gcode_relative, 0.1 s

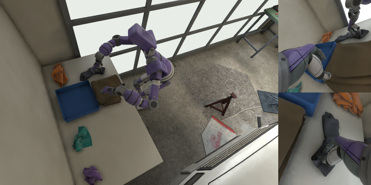R 557 -92 26, -45 2 -89, 89 -5 -45, 2, tips 15 41 123, 21 58 125, 4 58 125, -13 55 122. L 526 265 164, 15 -8 -99, -85 50 -17, 51, tips 15 -14 124, 21 -80 126, 4 -80 126, -12 -81 122. Base. Camera 562 938 1469, -22 -43 -87, -97 21 15

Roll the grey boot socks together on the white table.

T1 G91 G1 X1.0 Y-0.1 Z-0.2 A0.0 B-2.8 C-0.1 S12.6
T1 M100 (thumb) -0.3 -2.9 1.1
T1 M100 (index) -0.5 2.0 0.0
T1 M100 (middle) 0.0 2.0 0.0
T1 M100 (ring) 0.0 1.7 0.0
T2 G91 G1 X0.0 Y0.0 Z0.0 A0.0 B0.0 C0.0 S51.7
